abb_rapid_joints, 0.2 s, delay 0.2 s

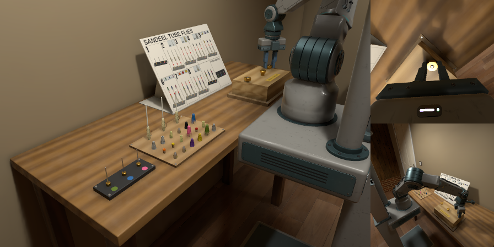R joints -88 -51 -126 98 -48 57 23, 357 -444 93, 1 0 -100, -69 -72 0, 26. Torso joints 562. Base. Camera -131 835 480, 54 -71 -46, -80 -60 -3
MoveAbsJ [-87.6,-50.7,-126.3,98.2,-47.9,56.7,23.2], vmax, fine, tool0;
g_MoveTo 26.2;
Set_torso [562.1];
Set_base [0.0,0.0,0.0];

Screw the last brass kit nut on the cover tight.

MoveAbsJ [-87.4,-50.5,-126.0,98.2,-47.8,57.0,22.6], vmax, fine, tool0;
g_MoveTo 36.2;
